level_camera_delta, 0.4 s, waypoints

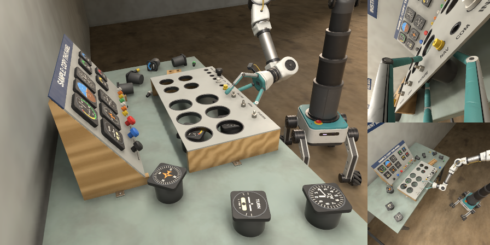R 127 516 979, -87 16 -47, 14 99 8, 67, tips 0 -26 196, 43 20 200, -42 19 199. Base. Camera 1392, -4 53 85, 100 8 0

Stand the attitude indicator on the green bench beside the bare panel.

R548496514500500499501t500483503i497505500m503506500 B500500500
